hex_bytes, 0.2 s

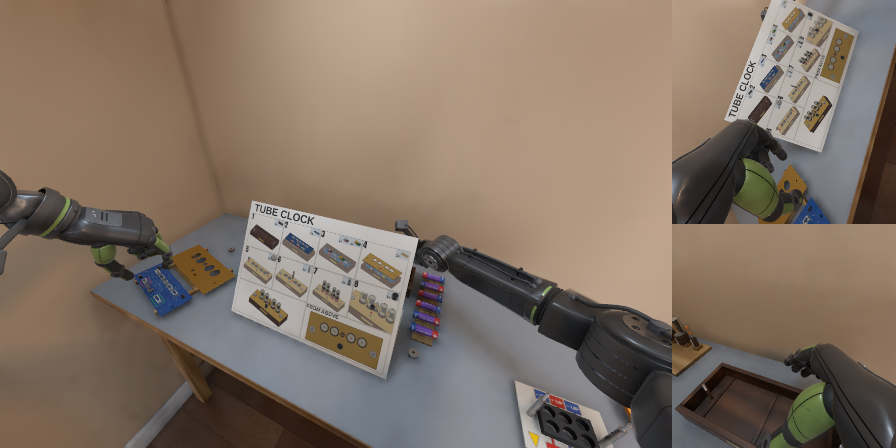R 141 468 573, -58 77 24, 32 -6 95, 96, tips 15 -12 123, 21 105 124, 4 104 125, -13 103 121, -28 103 103. L -344 299 335, -15 97 22, -85 -1 -53, 25, tips 15 -19 124, 15 -75 125, 6 -43 74, -10 -40 66, -21 -39 59. Base. Camera 1340, 0 52 86, 100 0 0

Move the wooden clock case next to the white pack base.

7E48548088037F082522D7FE84F8077FF79D80A8017877FE8017807FE7FF7B2824800800800800800800BC5800800800800800800800800800800800800800800800800800800
